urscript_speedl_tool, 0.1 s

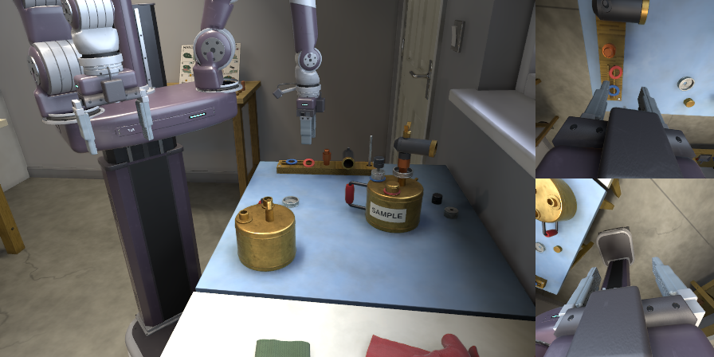R -288 214 669, 1 100 0, -80 1 -59, 94. L 102 361 1062, 0 100 -1, -29 -1 -96, 53. Base. Camera 486, -2 42 91, 100 5 0

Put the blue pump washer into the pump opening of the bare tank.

speedl(in_tool([0.000, 0.000, 0.000, 0.00, 0.00, 0.00]), a=5) # right
rq_move(0) # right
speedl(in_tool([-0.171, -0.062, 0.109, 0.00, 0.00, 0.00]), a=5) # left
rq_move(110) # left
set_base([0.000, 0.000, 0.00])
